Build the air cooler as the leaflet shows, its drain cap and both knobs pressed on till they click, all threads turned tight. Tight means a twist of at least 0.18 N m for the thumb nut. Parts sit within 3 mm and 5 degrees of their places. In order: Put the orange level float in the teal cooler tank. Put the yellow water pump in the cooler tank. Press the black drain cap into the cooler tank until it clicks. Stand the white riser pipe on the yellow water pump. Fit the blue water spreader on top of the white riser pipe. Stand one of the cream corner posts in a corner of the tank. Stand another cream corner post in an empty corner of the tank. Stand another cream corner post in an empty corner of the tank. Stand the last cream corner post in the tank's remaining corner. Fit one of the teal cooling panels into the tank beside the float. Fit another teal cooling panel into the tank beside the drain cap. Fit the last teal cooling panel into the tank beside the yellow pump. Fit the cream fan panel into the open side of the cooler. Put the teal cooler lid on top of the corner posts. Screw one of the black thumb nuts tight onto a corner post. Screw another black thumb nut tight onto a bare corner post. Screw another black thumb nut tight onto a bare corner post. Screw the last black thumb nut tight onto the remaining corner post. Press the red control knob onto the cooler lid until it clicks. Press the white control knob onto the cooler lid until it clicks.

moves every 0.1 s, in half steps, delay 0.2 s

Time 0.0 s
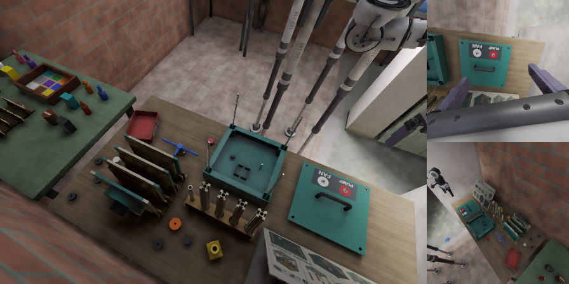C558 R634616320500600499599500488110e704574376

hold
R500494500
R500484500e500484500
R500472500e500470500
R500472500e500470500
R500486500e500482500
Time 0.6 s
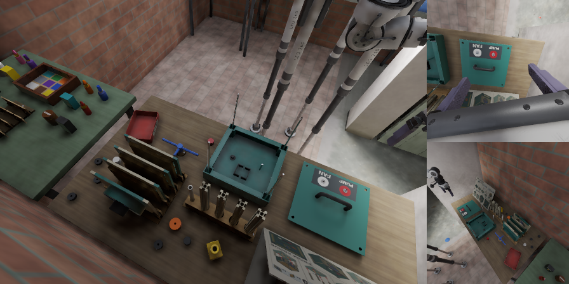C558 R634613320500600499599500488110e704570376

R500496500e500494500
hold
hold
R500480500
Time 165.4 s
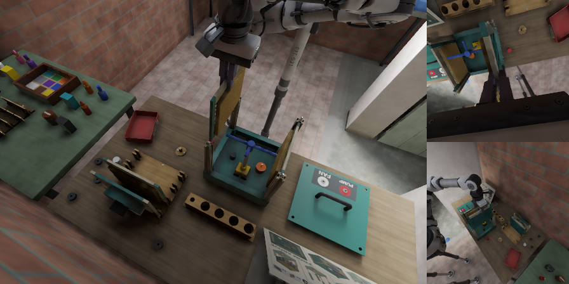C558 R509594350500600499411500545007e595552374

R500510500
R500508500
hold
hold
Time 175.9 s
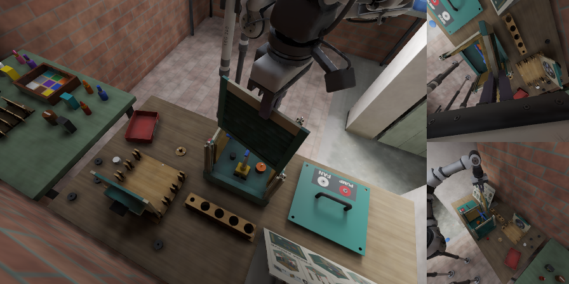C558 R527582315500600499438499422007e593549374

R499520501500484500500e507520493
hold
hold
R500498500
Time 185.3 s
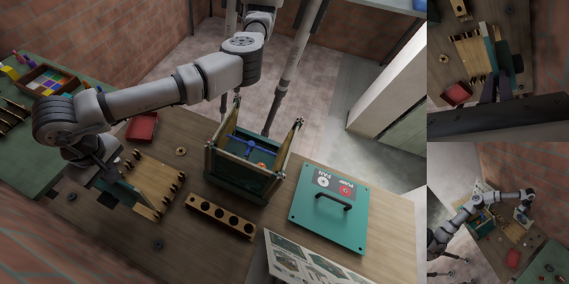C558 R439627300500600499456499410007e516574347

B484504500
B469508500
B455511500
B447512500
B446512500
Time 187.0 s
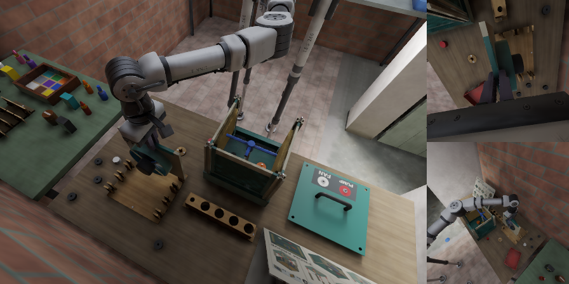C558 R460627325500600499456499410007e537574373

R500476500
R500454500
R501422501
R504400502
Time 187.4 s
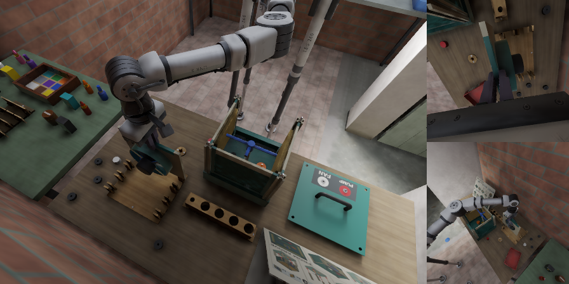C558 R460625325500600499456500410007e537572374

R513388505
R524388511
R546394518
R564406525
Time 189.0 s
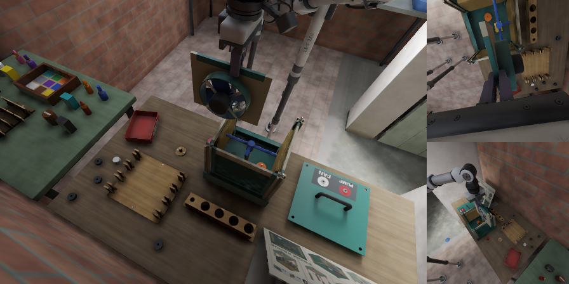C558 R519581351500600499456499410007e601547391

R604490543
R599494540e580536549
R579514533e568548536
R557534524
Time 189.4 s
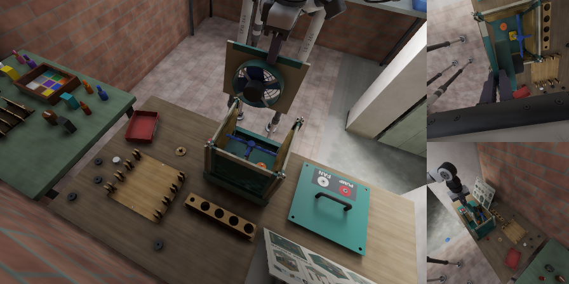C558 R541579360500600499456499410007e619550403

R531544513
R514540506
R504522502
R500506500
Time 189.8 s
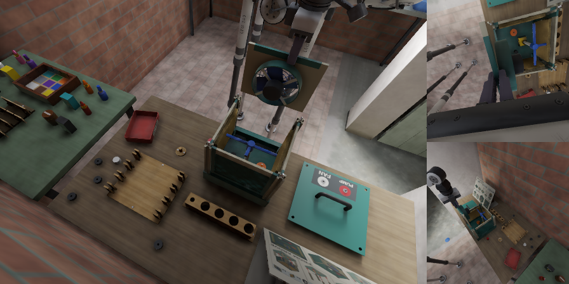C558 R551587364500600499456499410007e627557407

hold
hold
hold
R500500500
R501504499
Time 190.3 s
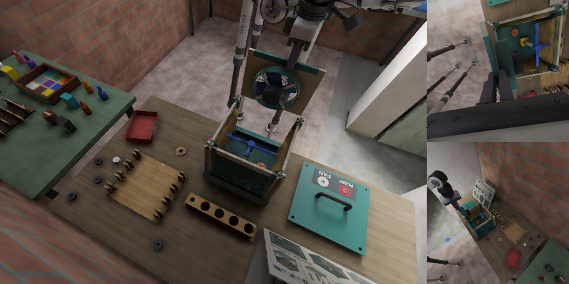C558 R551589364500600499456499410007e627558407

R501506499
R500508500500502500500
R499508501
R499508501
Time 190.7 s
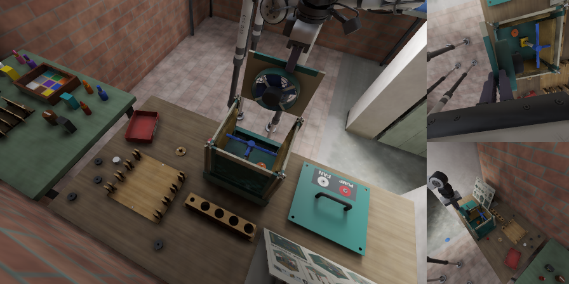C558 R552591364500600499455499411007e628559407

R500508500
R500508500
R500508500
R500508500
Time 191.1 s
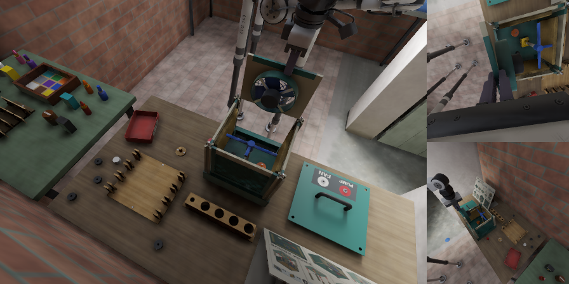C558 R551594364500600499455499411007e628560407

R501504501
R501500501
hold
hold
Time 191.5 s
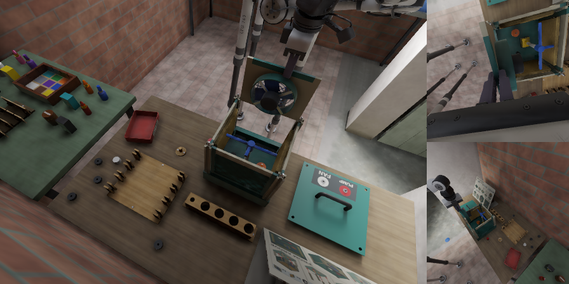C558 R552595364500600499455499411007e628561407

R500514500
R500534500
R500558500
R500576500e513544493
R501592501e513550493
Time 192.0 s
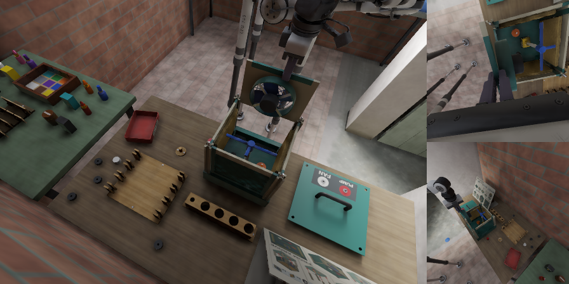C558 R552600364500600499455499411007e630564407

R499598501
R499594501
R499586501
R501566501
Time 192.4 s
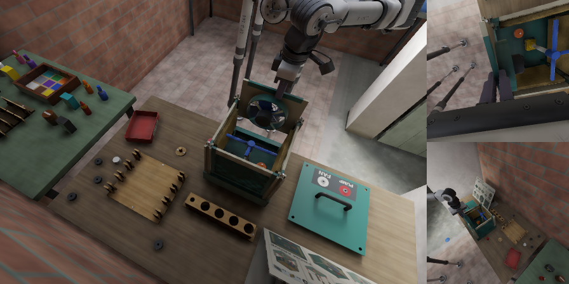C558 R551623364500600499455499411007e632574405

R500548503
R499530501
R500524500501500501515
R500512500
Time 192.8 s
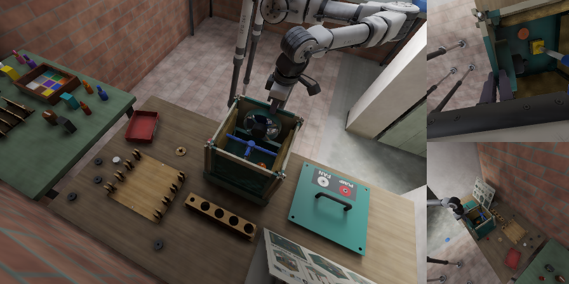C558 R552635364500600499455499411007e633579405

hold
R500500500500498500500
hold
hold
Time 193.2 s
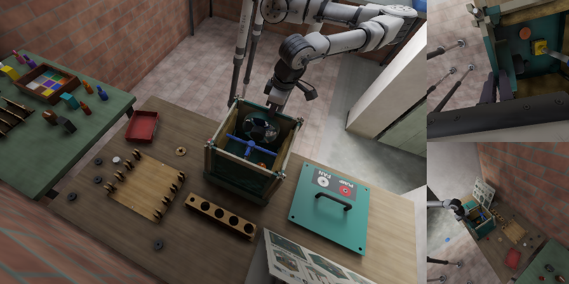C558 R552637364500600499455500411017e633580405

hold
hold
R500480500
R500456500
R501432499e497474503
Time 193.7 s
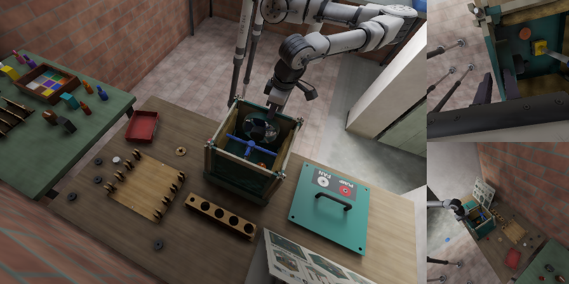C558 R552635364500600500456500410022e633579405

R504422496500500500514
R513434485
R527460470
R546490450
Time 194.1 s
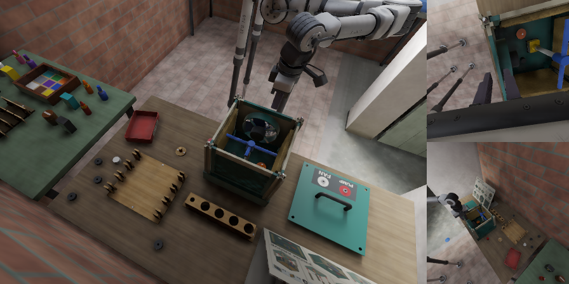C558 R553621363500600499456499410022e632573406

R561510433
R571520421
R574522418
R576524417
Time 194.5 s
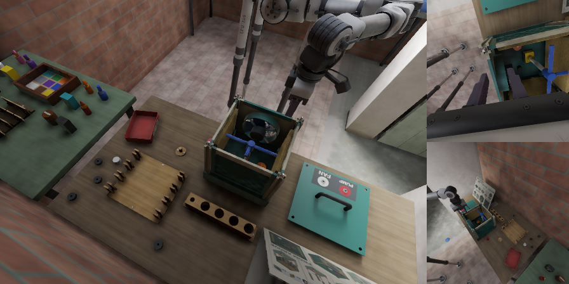C558 R565621350500600500456500410036e634575408

R577524416
R576526414e494526484
R576524414e488524478
R574526416
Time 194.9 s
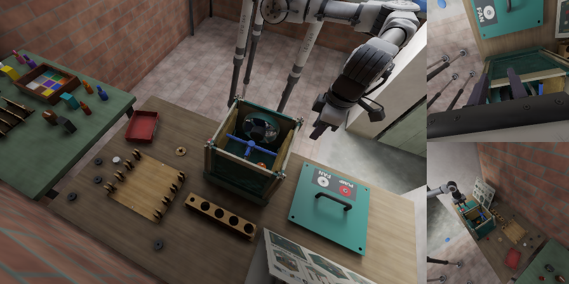C558 R581626333500600500456500410036e634579406

R574526416
R574534418497502500500
R570546422
R561564430
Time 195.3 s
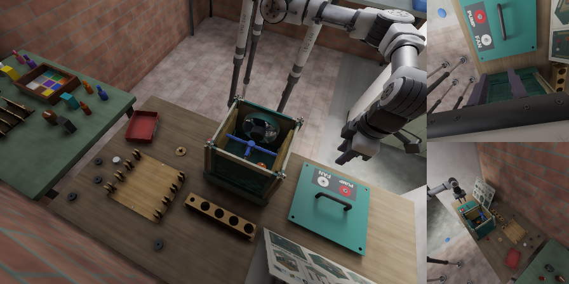C558 R597631316500600500455500411036e630583400

R548582443
R531596460499500499500
R518596475
R508578488
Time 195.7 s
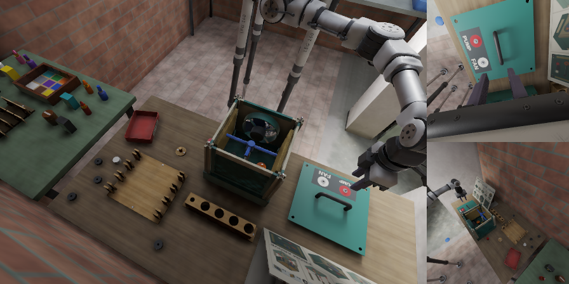C558 R608647304500600500455499411036e624591394

R502554496
R500528500
R500510500
hold
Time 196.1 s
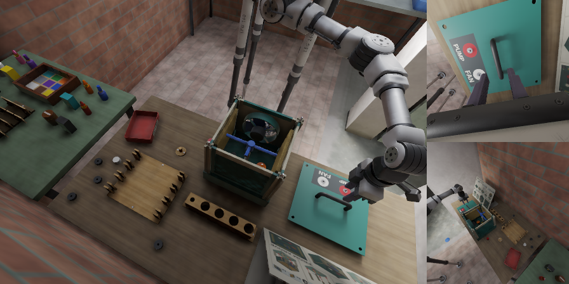C558 R609660303500600499455499411036e623597393

hold
R500520500
R500540500
R500558500
R500564500
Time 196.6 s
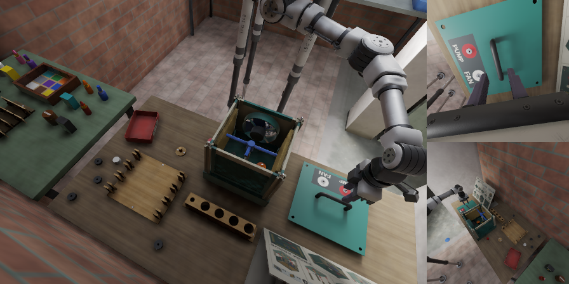C558 R609662303500600499455499411036e623599393

R500560500
R500548500
R500528500
R500512500500500500464
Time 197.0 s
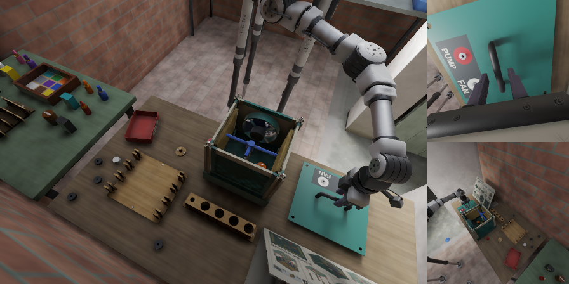C558 R609675302500600499455499411036e621604392

hold
hold
hold
hold
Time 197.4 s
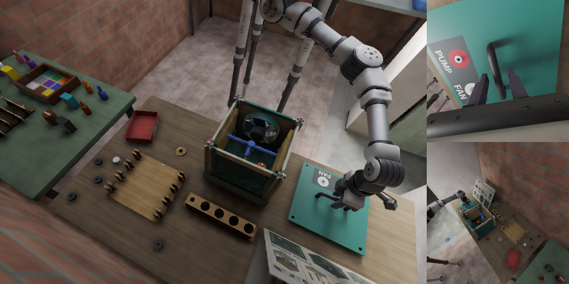C558 R609677302500600499455499411028e621605392

hold
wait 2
R500480500
R500458500
R501426499
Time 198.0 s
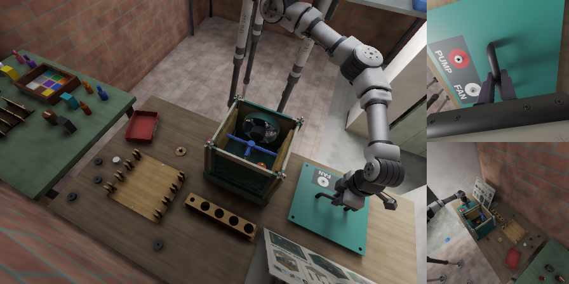C558 R609677303500600499455499411013e621605392

R500402500
R500388500
R500386500
R499386501
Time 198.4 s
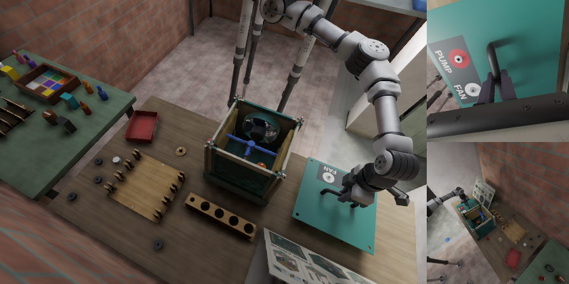C558 R609661302500600499455499411013e623596393

R493386504
R483388511
R471392516
R454402526e502462509
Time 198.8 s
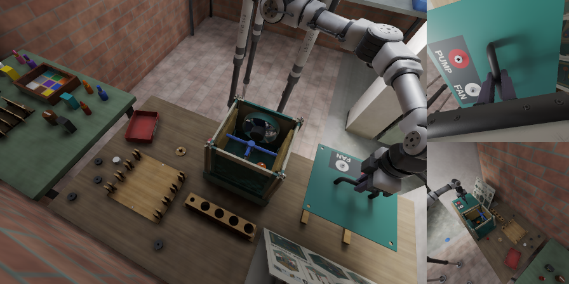C558 R608638303500600499455499411013e623584393

R439416534e502466509
R425432542
R414446546
R407460550
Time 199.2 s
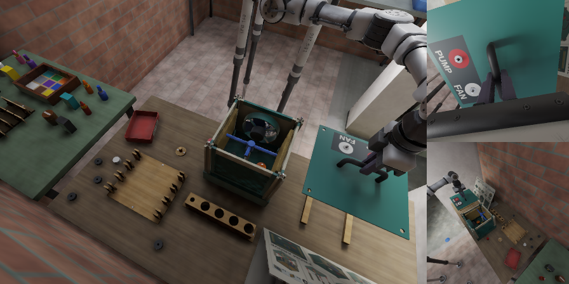C558 R597619309500600499455499411013e624576395

R406468551
R404474552
R404474552
R404474552
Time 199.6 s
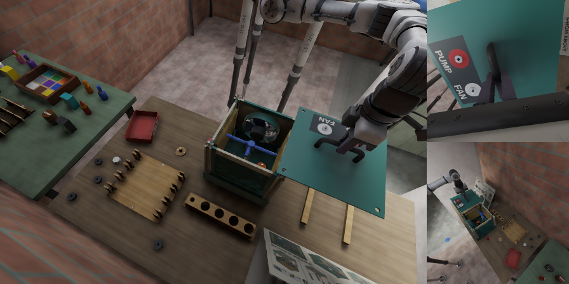C558 R578611319500600499455499411013e623571396

R401474552
R401474552
R404476552e470486479
R410484550
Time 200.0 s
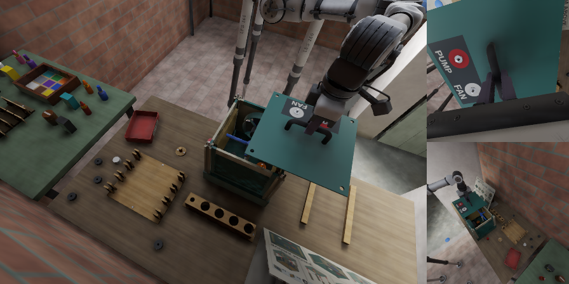C558 R558607330500600499455499411013e619567393

R420498543
R439524531
R458546522
R478552512
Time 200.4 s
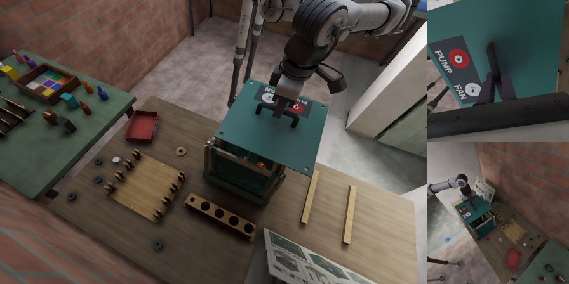C558 R538606340500600499455499411013e613566389

R493542504
R500522500
hold
hold
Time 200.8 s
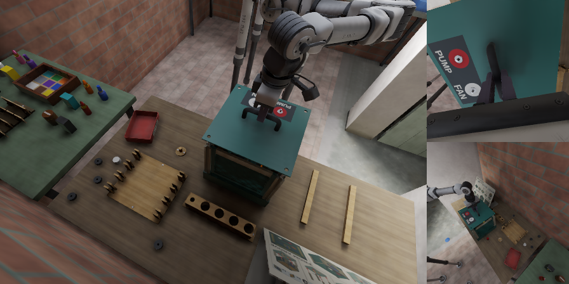C558 R535615341500600499455499411013e613570388

R501508501
R501520501
R501524501
R500520500
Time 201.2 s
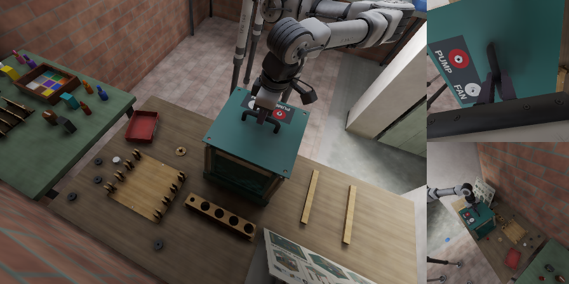C558 R536618341500600499455499411013e614571388

R500520500
R500522500500500500514
R501514501
hold
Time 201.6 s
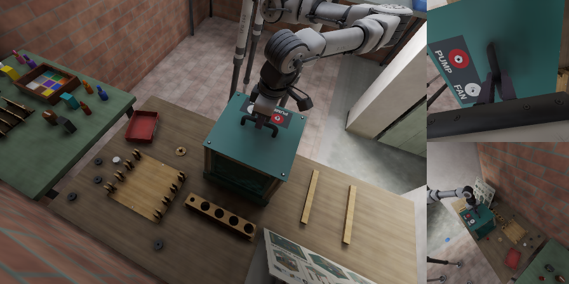C558 R536623341500600499455499411013e614573387

hold
hold
hold
hold
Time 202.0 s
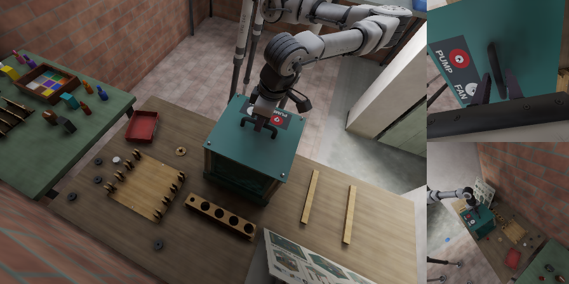C558 R536623341500600499455499411027e614573388

hold
R500486500
R500470500
R500452500
R500444500e493478501
R500448500e493482501
